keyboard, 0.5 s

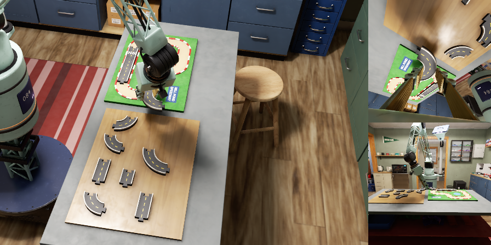R -76 1151 1185, -15 88 45, -95 0 -32, 44. Camera 1262, 4 74 67, 100 -5 0

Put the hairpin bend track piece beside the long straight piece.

> a13 r1 w23 q21 x10
